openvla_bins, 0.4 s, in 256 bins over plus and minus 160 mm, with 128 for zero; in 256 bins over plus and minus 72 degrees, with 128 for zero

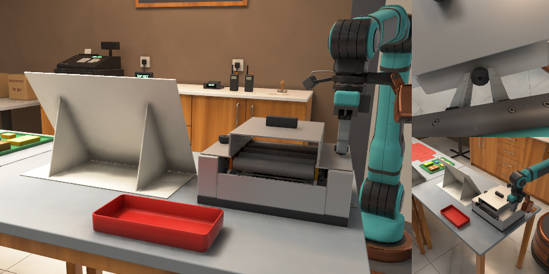R 297 19 808, -3 98 21, 38 -18 91, 28. Camera 296, 3 -98 -21

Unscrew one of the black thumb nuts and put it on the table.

128 128 129 130 69 115 0
